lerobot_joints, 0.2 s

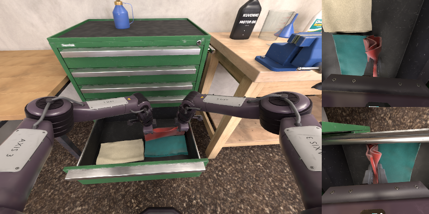R joints 89 21 -117 70 -51 1 48, 612 -111 482, 22 10 -97, -97 -8 -23, 11. L joints 85 17 -110 70 -57 -6 58, 597 63 482, 23 -8 -97, 97 8 23, 9. Torso joints 395. Base. Head 0 43. Camera 139 0 1111, 73 0 -69, 0 -100 0
{"right_j1.pos": 89.0, "right_j2.pos": 20.7, "right_j3.pos": -117.0, "right_j4.pos": 70.3, "right_j5.pos": -51.4, "right_j6.pos": 1.1, "right_j7.pos": 47.6, "right_grip.pos": 10, "left_j1.pos": 84.9, "left_j2.pos": 16.8, "left_j3.pos": -109.6, "left_j4.pos": 70.3, "left_j5.pos": -56.6, "left_j6.pos": -6.2, "left_j7.pos": 58.3, "left_grip.pos": 8, "t1.pos": 395.4, "forward.pos": 0.0, "left.pos": 0.0, "turn_left.pos": 0.0, "pan.pos": 0.0, "tilt.pos": 43.1}

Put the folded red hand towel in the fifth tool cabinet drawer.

{"right_j1.pos": 89.3, "right_j2.pos": 20.9, "right_j3.pos": -118.1, "right_j4.pos": 71.1, "right_j5.pos": -50.7, "right_j6.pos": 1.5, "right_j7.pos": 48.3, "right_grip.pos": 6, "left_j1.pos": 84.6, "left_j2.pos": 17.0, "left_j3.pos": -109.5, "left_j4.pos": 70.8, "left_j5.pos": -56.8, "left_j6.pos": -6.3, "left_j7.pos": 58.6, "left_grip.pos": 5, "t1.pos": 396.1, "forward.pos": 0.0, "left.pos": 0.0, "turn_left.pos": 0.0, "pan.pos": 0.0, "tilt.pos": 43.1}
